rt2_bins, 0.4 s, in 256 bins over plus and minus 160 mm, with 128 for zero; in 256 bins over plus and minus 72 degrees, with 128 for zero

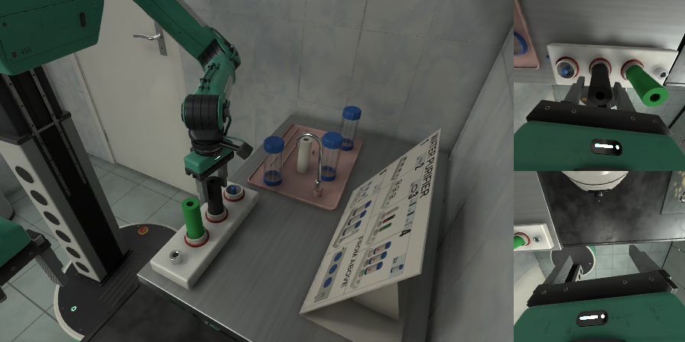R 465 -433 1065, 0 0 -100, 0 -100 0, 110. L 490 -14 927, -1 1 -100, -25 -97 0, 56. Base. Camera 798 -483 1429, -30 72 -63, 93 38 -1

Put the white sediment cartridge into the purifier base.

0 128 128 128 128 128 128 0 128 128 141 128 128 128 126 128 128 128
